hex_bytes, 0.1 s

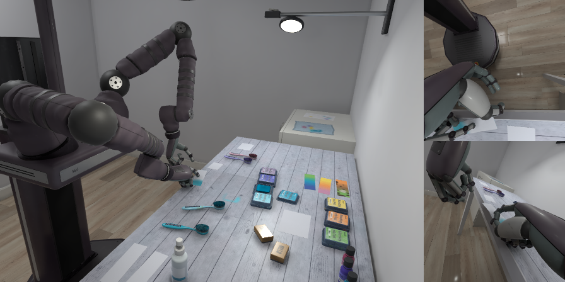R -101 563 1005, 14 91 39, 78 -34 52, 0, tips 35 89 105, 29 123 138, 6 32 67, -9 29 61, -22 31 56. L -97 528 1172, 70 71 9, 70 -70 9, 30, tips 15 -19 139, 23 -65 141, 6 -65 140, -9 -32 70, -22 -31 63. Camera 541, 1 34 94, 100 -2 0

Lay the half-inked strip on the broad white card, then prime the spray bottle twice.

80A7F17F9800800800FFF80080080080C7F0802800800800800800800800800800800800800800800800BC5800800800800800800800800800800800800800800800
